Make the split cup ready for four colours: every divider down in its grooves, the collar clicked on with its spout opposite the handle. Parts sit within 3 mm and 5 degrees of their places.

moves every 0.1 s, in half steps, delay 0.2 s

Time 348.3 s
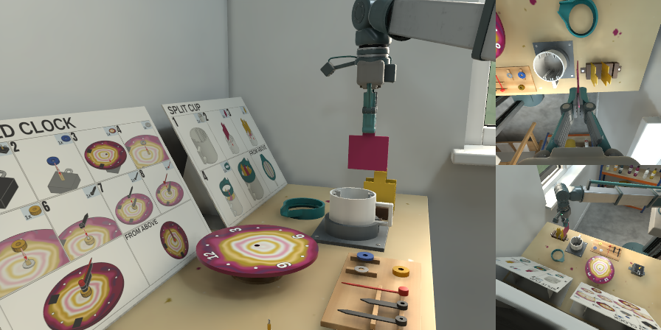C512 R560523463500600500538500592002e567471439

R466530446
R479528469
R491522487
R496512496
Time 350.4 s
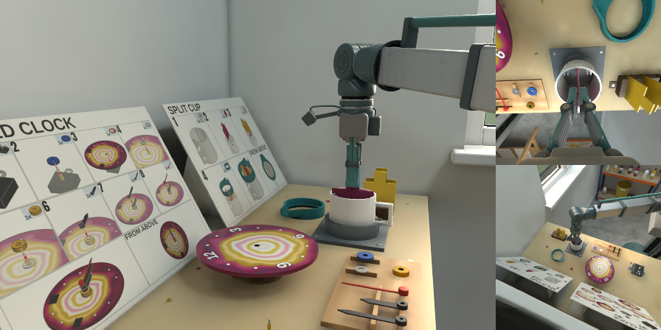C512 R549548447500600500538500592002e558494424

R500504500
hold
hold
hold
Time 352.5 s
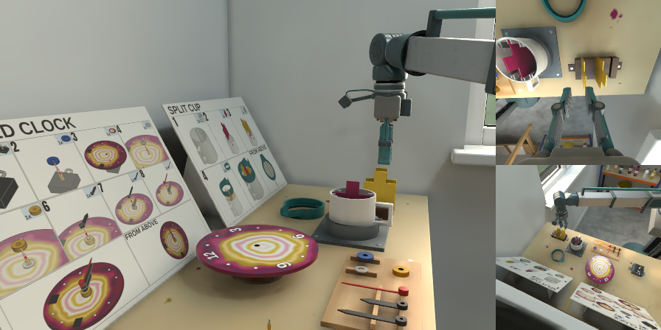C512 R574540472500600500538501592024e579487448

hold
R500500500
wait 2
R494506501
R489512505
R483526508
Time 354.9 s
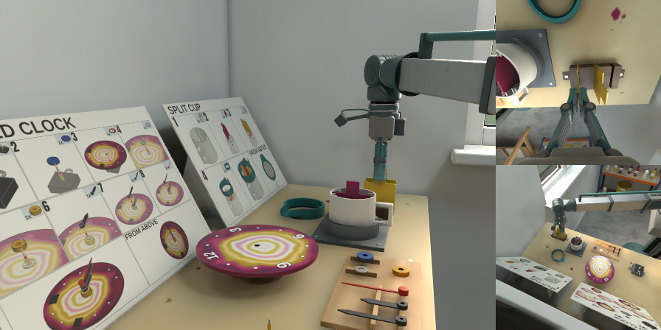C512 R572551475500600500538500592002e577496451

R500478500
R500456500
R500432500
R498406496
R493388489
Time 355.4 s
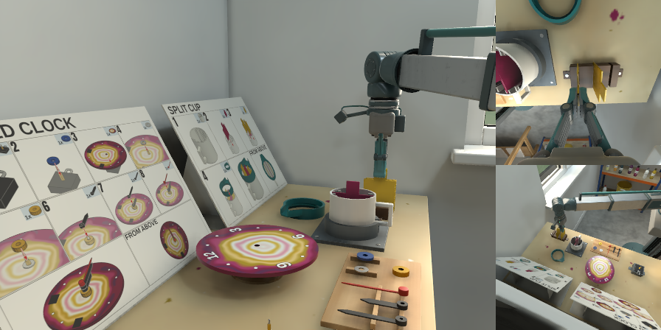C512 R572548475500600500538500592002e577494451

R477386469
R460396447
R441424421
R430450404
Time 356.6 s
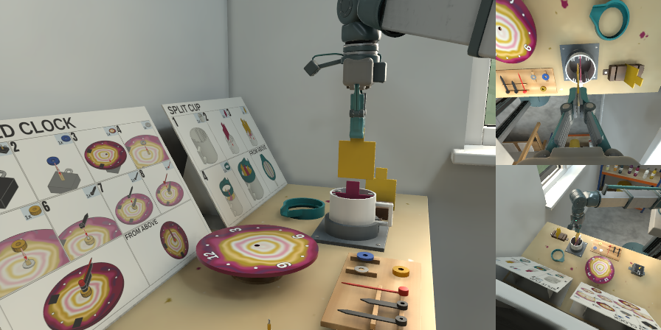C512 R550522445500600500538500592002e558472421

R500514500
hold
R500502500
hold
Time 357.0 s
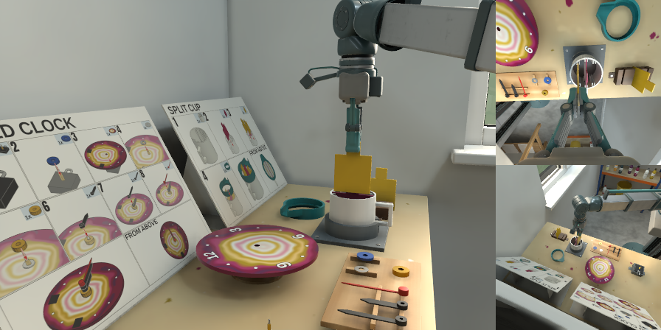C512 R548529442500600500538500592002e557477420

hold
R500506500
R500512502
R500518502
R500522502
R500534500
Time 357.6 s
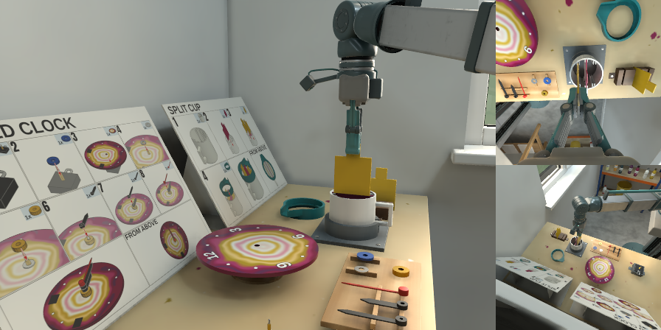C512 R548530442500600500538500592002e557478420

R500548500
R500562500
R500568500
R500568500
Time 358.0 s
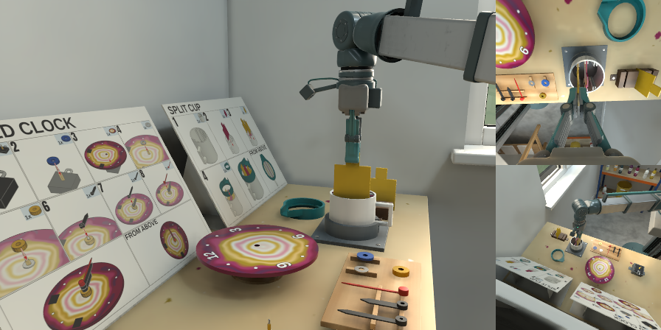C512 R548535442500600500538500592002e557482420

R500560500
R500544500
R500530500500500500510
R500514500500500500503
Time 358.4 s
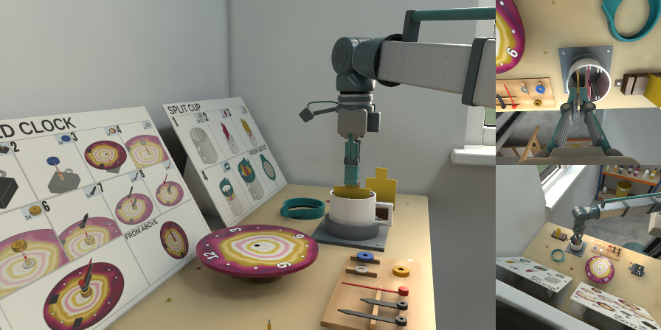C512 R548545442500600500538500592002e557492419

hold
hold
hold
hold
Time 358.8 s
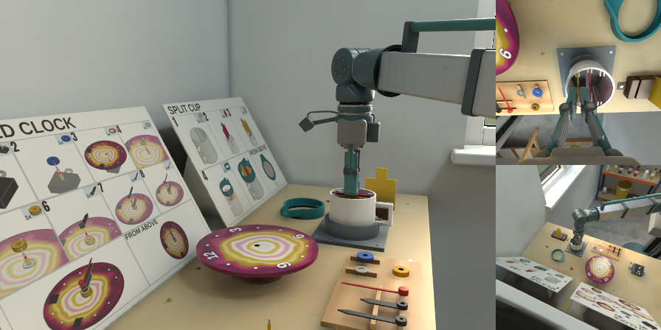C512 R548550442500600500538500592009e557495419

hold
hold
R500490500
R500478500
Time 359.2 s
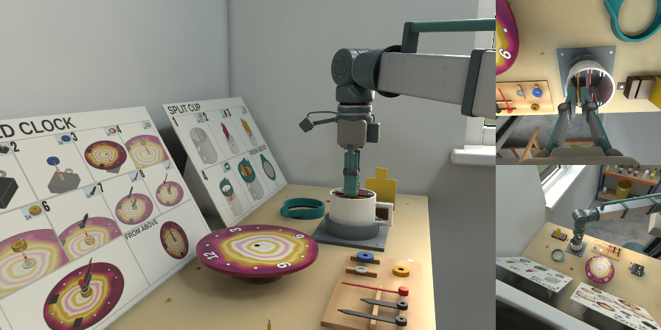C512 R548550442500600500538500592008e557495419

R500452502
R505434507500500500516
R526434535
R551450566
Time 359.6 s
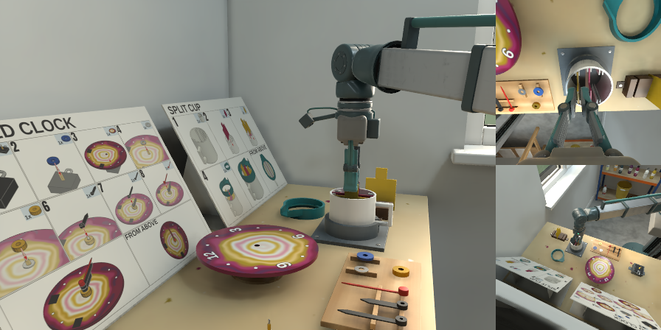C512 R548547442500600500538500592008e557493420

R572476595
R580496608
R584508612
R584512612
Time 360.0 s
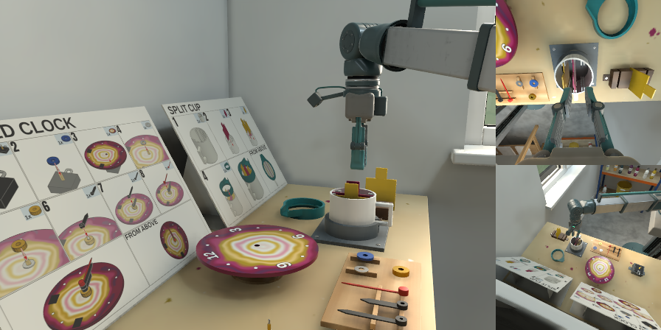C512 R554538451500600500538500592024e562485428

R580512608
R575510599
R563508584
R549508566
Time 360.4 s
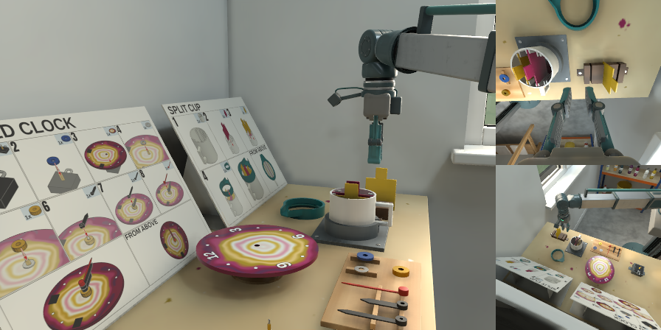C512 R568539469500600499538501592024e574486446

R533506544
R519504526
hold
R506500505
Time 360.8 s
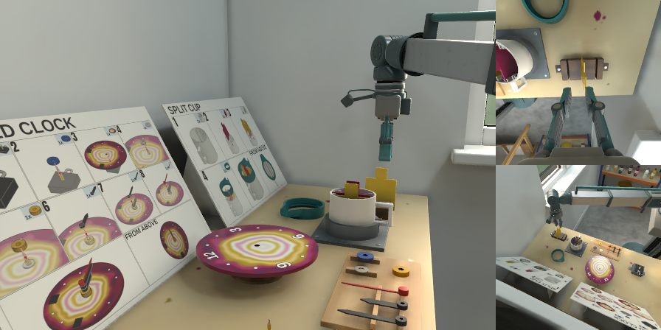C512 R577540481500600499538501592024e582487458

hold
hold
R500500500
hold
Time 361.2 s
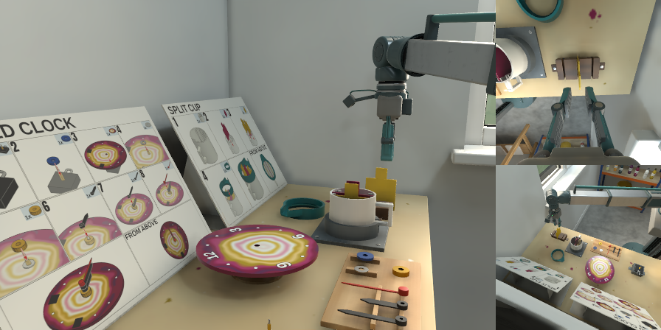C512 R578541483500600500538500592024e583487459

R496504502
R492508501
R488520503
R485534504
R485544504
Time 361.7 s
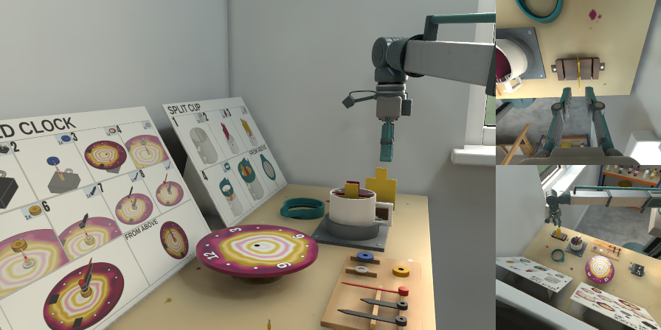C512 R578541483500600500538500592024e583487459

R490546503
R496538502
R500528500
R500518500
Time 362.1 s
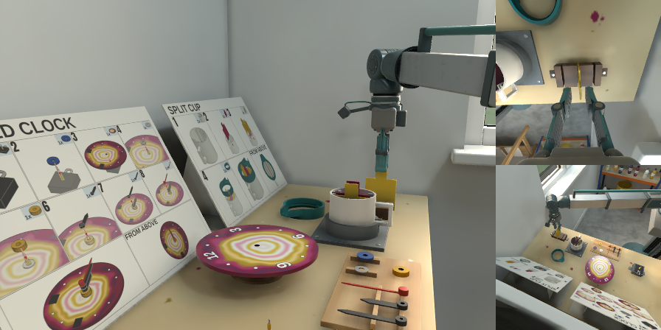C512 R576548484500600500538500592024e581493460

hold
hold
R500500500500500500476
hold
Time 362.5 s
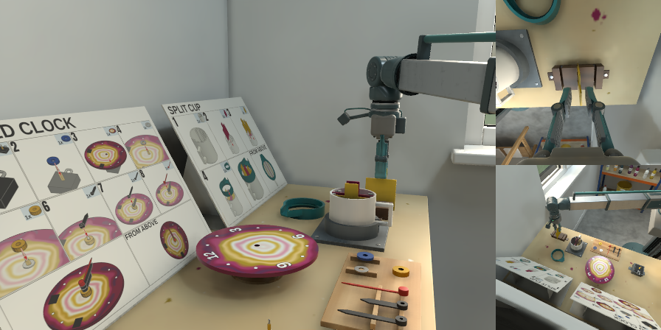C512 R576551484500600500538500592024e581496460

hold
hold
hold
hold
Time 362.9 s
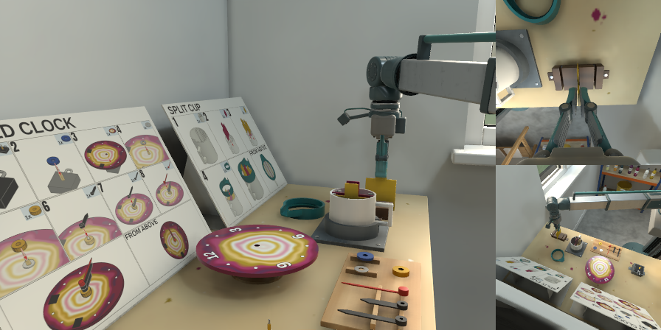C512 R576551484500600500538500592003e581496460

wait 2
R500490500
R500476500
R500452500
R498430498
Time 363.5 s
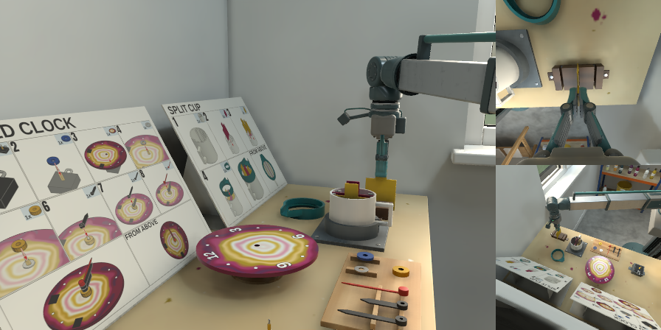C512 R576551484500600500538500592002e581496460

R491406489
R481392474
R462400447
R442420423
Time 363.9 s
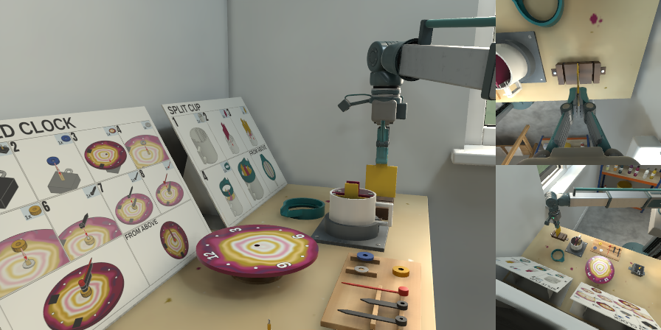C512 R575541483500600500538500592002e580487459

R428452403
R421474394
R422492392
R427500401
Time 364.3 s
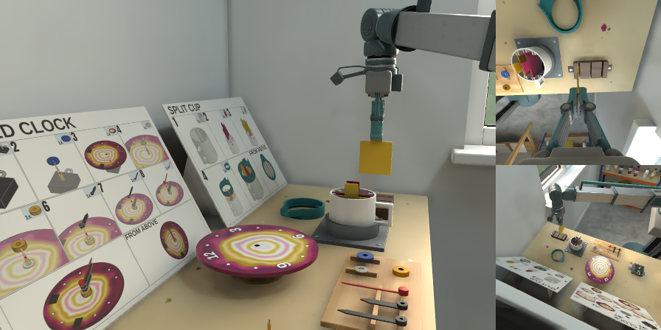C512 R567526473500600500538500592002e573474449

R441510419
R456520441
R476524465
R488520485
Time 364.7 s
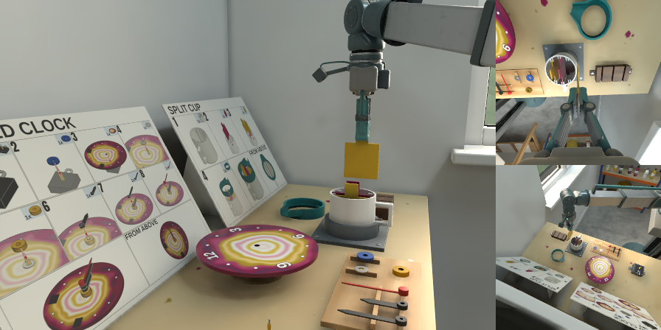C512 R555526456500600500538500592002e563474433

R496512496
hold
hold
hold
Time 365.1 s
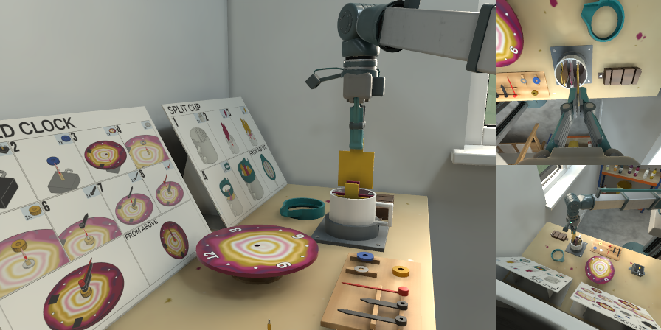C512 R552529452500600500538500592002e560477429

R500506500
R498512502
R498518502
R500524502
R500534500
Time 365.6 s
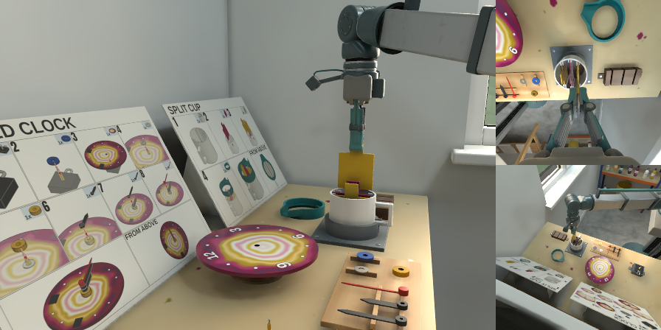C512 R552530452500600500538500592002e560478429

R500546500
R500560500
R500568500
R500570500
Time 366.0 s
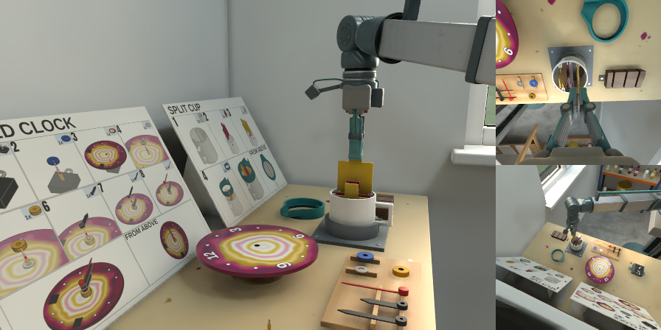C512 R552534452500600500538500592002e560482429

R500562500
R500546500
R500530500500500500510
R500514500500500500503
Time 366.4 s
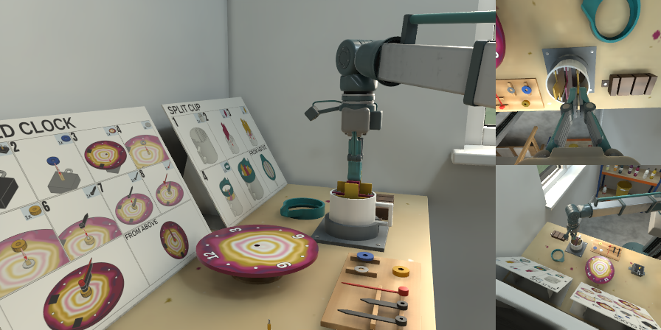C512 R552546452500600500538500592002e560492429

hold
hold
hold
hold
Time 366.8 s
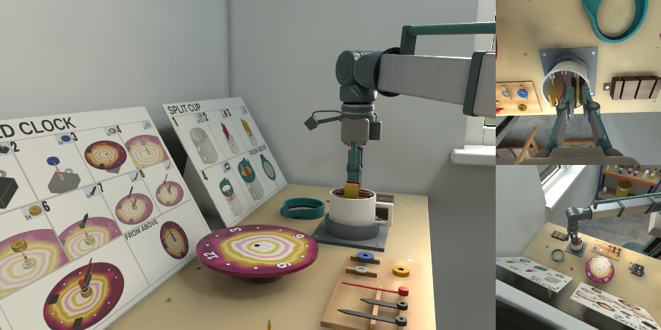C512 R552550452500600500538500592010e560496429

hold
hold
R500490500
R500476500
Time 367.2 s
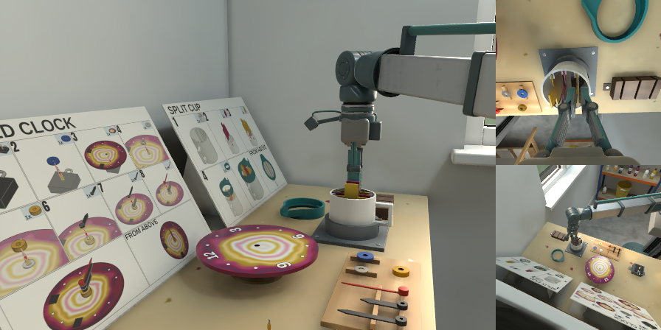C512 R552550452500600500538500592008e560496429

R498448502502498500500
R493430509500492500540
R471434539500472500540
R447454575500448500540
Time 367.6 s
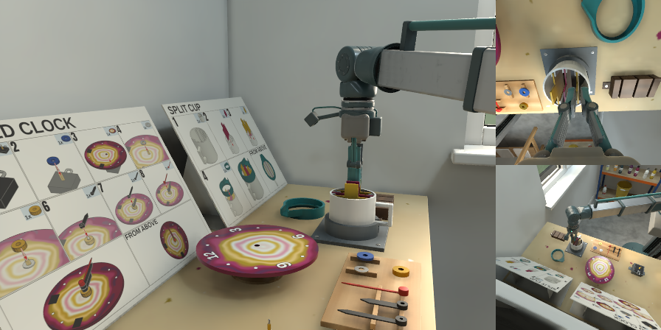C512 R551547452500600500538500593008e560493429

R426482602500428500536
R416502615500418500500
R416522615500416500500
R421542608500418500500
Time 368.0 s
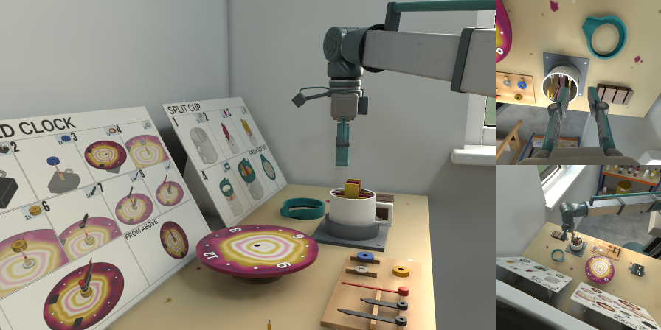C512 R546538459500600500521500598033e553485439

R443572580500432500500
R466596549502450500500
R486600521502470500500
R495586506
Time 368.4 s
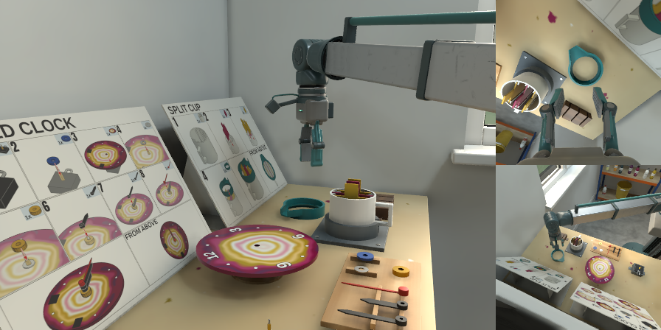C512 R532544480500600499469501595051e541490457

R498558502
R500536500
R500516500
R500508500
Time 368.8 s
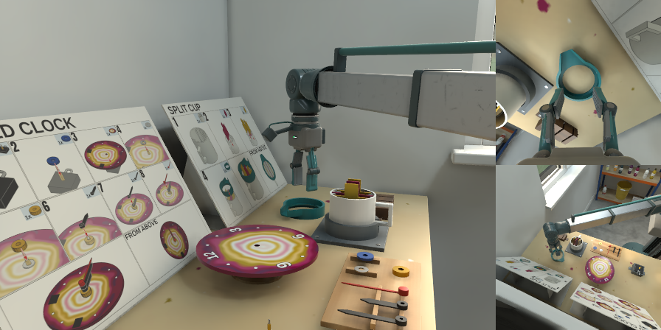C512 R530559482501600500457500590051e539503459

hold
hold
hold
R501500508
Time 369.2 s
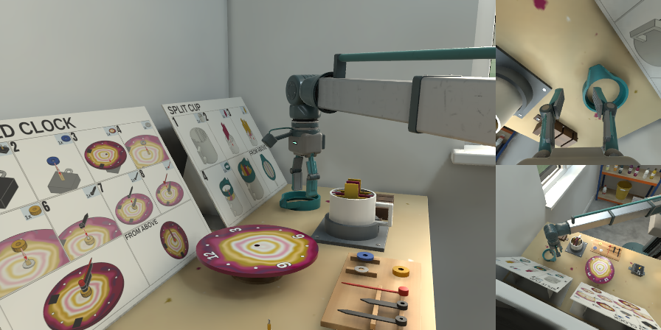C512 R530561482500600500457500590051e539505459

R501500522
R501500546
R501500564
R500500572
R500500566
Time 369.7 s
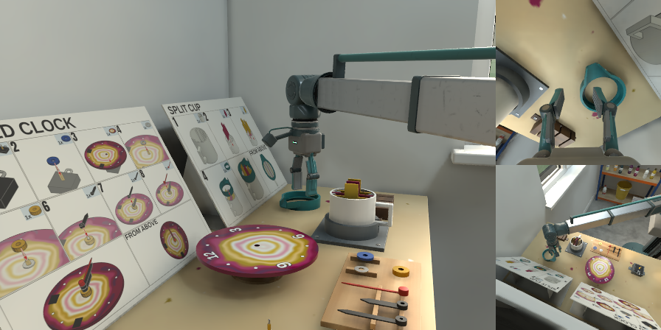C512 R530561485500600500457500590051e539505462

R501500548
R501500530
R500500516
hold
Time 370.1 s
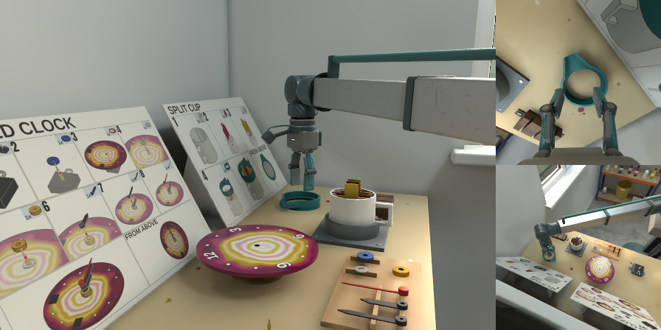C512 R530561496500600500457500590051e539505473

hold
hold
hold
R500502500500498500500
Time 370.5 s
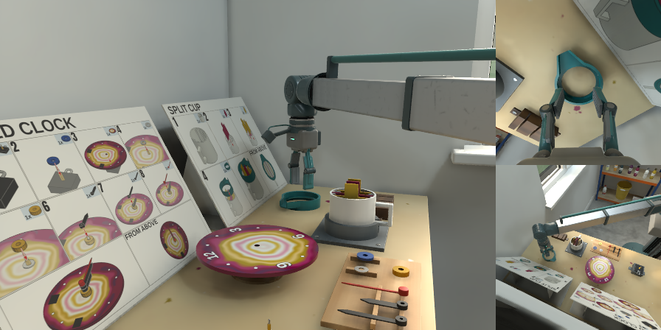C512 R530561498500600500457500590051e539505475

R500502500500494500500
R500506500500488500500
R500506500500482500500
R500508502500476500500
R500510502500474500500
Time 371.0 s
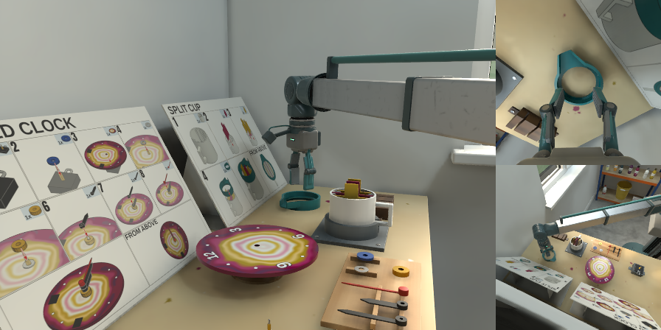C512 R530561498500600500454500589051e539505475

R500510502500474500500
R500510502500476500500
R500510502500476500500
R500512502500476500500
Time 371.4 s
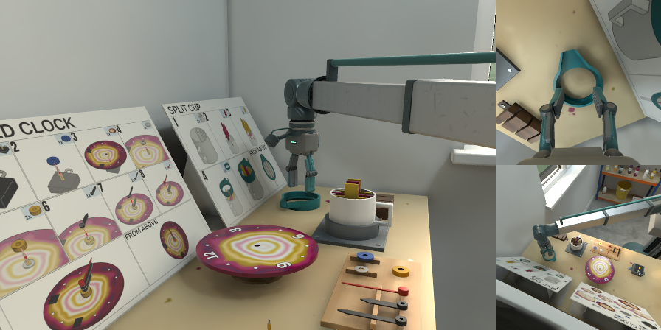C512 R530563499500600500441500581051e539507475

R500518500500478500500
R500524500500482500500
R500532500
R500538500500494500516
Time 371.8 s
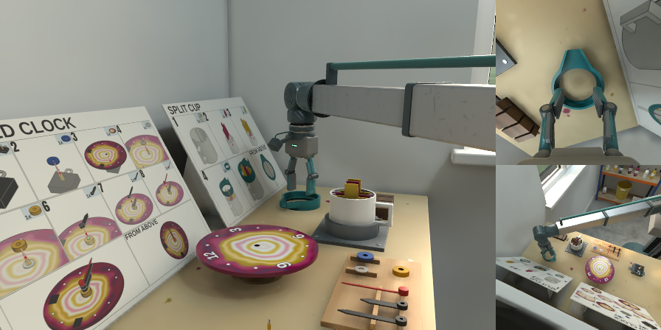C512 R530565499500600500432500573050e539508475

R500534500
R500526500500500500524
R500514500
hold
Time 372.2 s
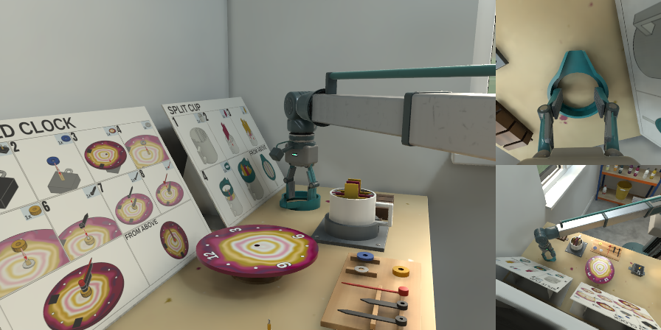C512 R530571499500600500428500570060e539513475

hold
hold
hold
R500492500
R500478500500502500500
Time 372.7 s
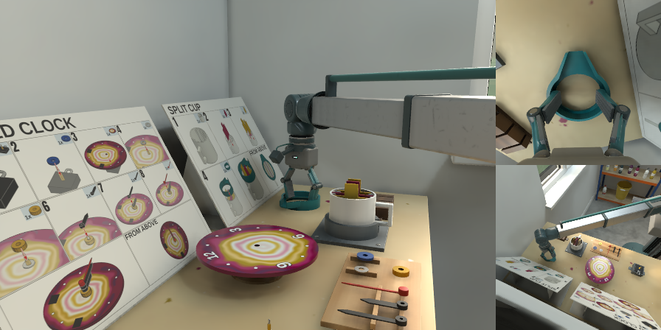C512 R530572499500600500429500570071e539515475

R500450500500512500500
R500422500500526500500
R503394494500544500500
R506374485500556500500
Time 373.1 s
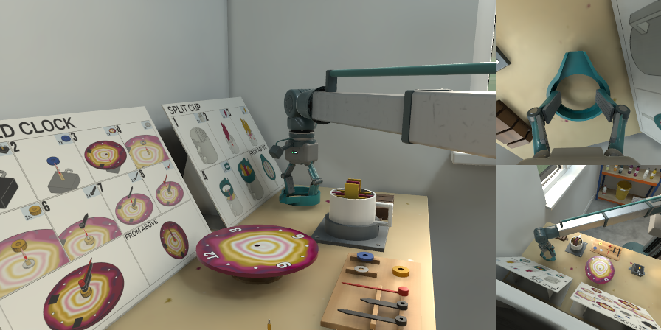C512 R530567499500600500431500572071e539512475

R517374460500568500500
R526386432500574500500
R537420402500574500500
R544452380500570500500
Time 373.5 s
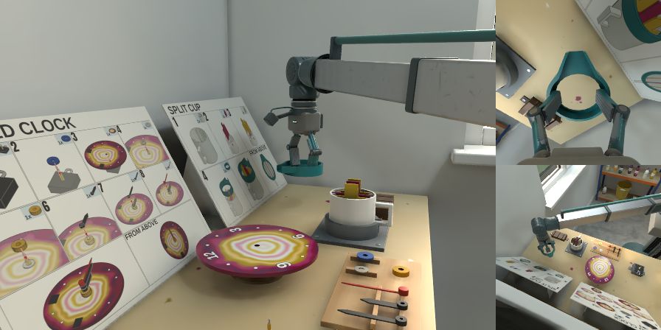C512 R532548495500600500458500591071e540495473

R549478367500564500500
R552492363498562500500
R552498363498560500500
R552502365500558500500
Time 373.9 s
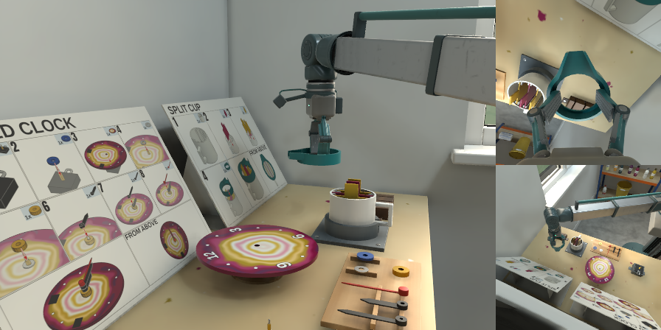C512 R539539476500600501496499600071e546486455

R546510374500552500500
R540522392500544500500
R526536429498530500500
R514546461
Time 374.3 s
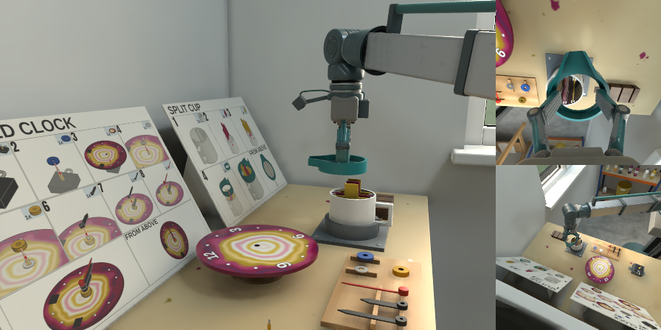C512 R546540456500600501525499597071e555486433

R506542487498506500500
R500532496500502500500
R500516500
hold
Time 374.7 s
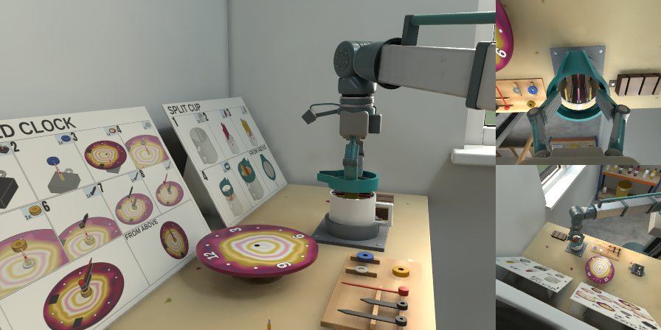C512 R550547447500600500538500592071e558492424

R500502500
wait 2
R500504500
R502510500
R502514500500502500500
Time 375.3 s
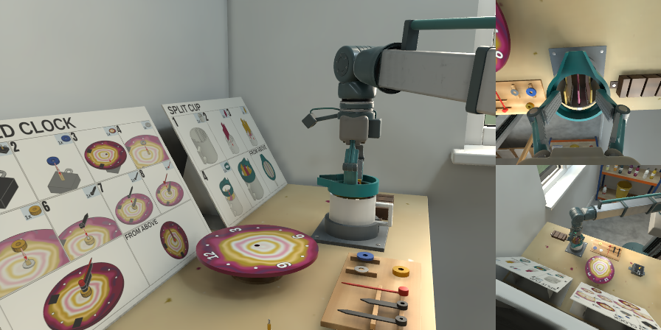C512 R550548447500600500538500592071e558494423

R502516500
R500514500
R500512500
R500508500
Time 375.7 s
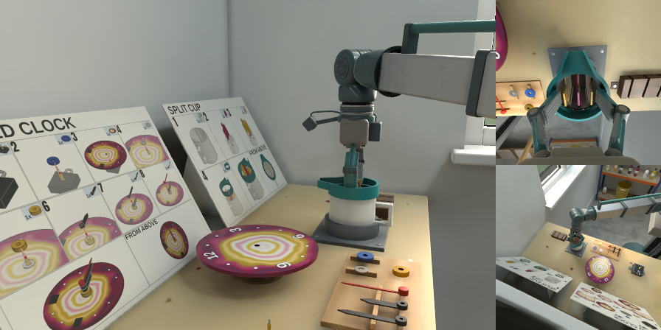C512 R550550447500600500539500592071e558496423

hold
hold
R500508500
R500514500
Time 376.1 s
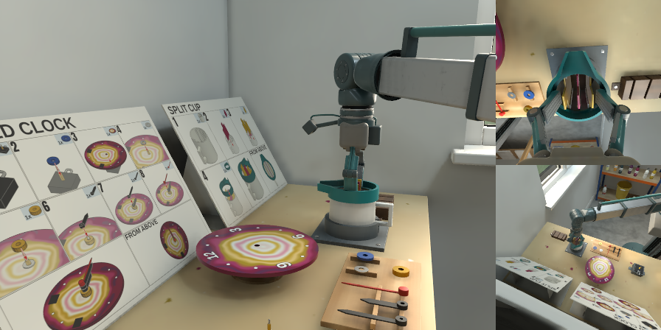C512 R550552447500600500539500592071e558497423

R500520500
R500524500
R500526500
R500530500
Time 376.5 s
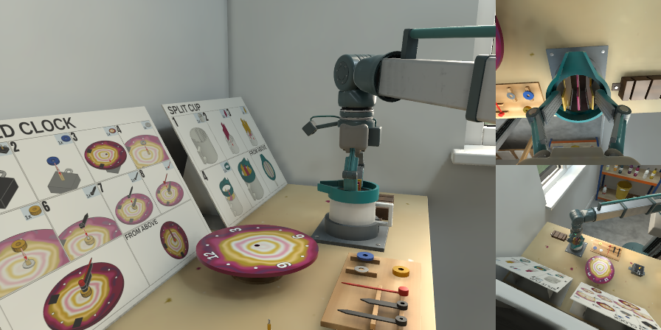C512 R550552447500600500539500592071e558498423

R500528500498500500495
hold
R500518500
R500510500
